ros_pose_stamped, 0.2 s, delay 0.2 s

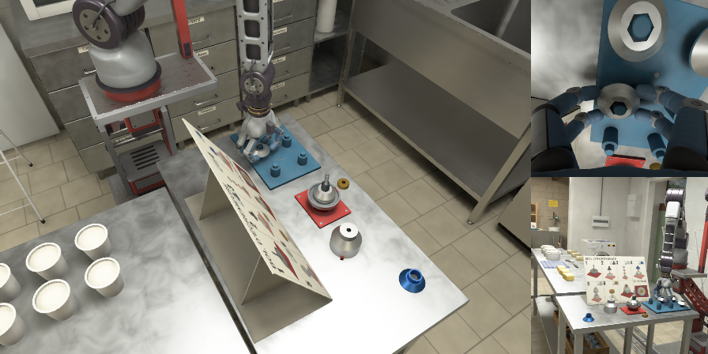R 458 257 885, 1 1 -100, -24 97 0, 43, tips 19 -31 131, 18 28 131, -18 28 131, -18 -30 131. Base. Camera 1150 -108 1657, -58 32 -75, 49 87 -1
pose: {position: {x: 0.4579, y: 0.2569, z: 0.8853}, orientation: {x: -0.118, y: 0.993, z: 0.003, w: 0.004}}
gripper: {position: 0.0432}
thumb: {thumb_x: 0.0186, thumb_y: -0.0311, thumb_z: 0.1310}
index: {index_x: 0.0184, index_y: 0.0281, index_z: 0.1311}
middle: {middle_x: -0.0184, middle_y: 0.0282, middle_z: 0.1309}
ring: {ring_x: -0.0184, ring_y: -0.0303, ring_z: 0.1311}
base: {forward: 0.0000, left: 0.0000, turn_left: 0.000}

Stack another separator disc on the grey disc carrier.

pose: {position: {x: 0.4580, y: 0.2569, z: 0.8947}, orientation: {x: -0.119, y: 0.993, z: 0.003, w: 0.004}}
gripper: {position: 0.0258}
thumb: {thumb_x: 0.0186, thumb_y: -0.0271, thumb_z: 0.1301}
index: {index_x: 0.0184, index_y: 0.0196, index_z: 0.1276}
middle: {middle_x: -0.0184, middle_y: 0.0199, middle_z: 0.1275}
ring: {ring_x: -0.0184, ring_y: -0.0213, ring_z: 0.1280}
base: {forward: 0.0000, left: -0.0001, turn_left: 0.000}
